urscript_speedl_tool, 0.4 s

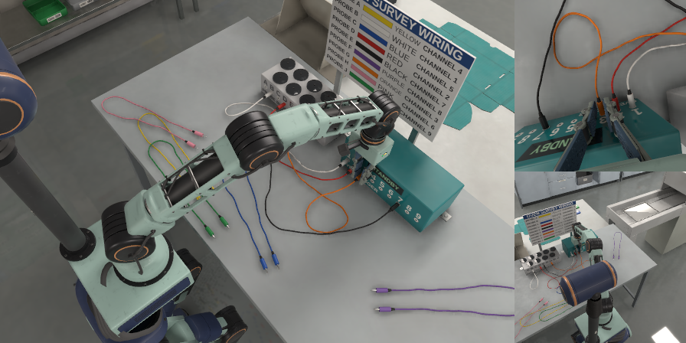R 272 1081 690, 0 100 0, -63 0 78, 17. Base. Camera 1134, -2 84 55, 100 2 0

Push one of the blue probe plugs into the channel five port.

speedl(in_tool([0.008, 0.001, -0.016, 0.00, 0.00, 0.00]), a=5)
rq_move(208)
set_base([0.000, 0.000, 0.000])
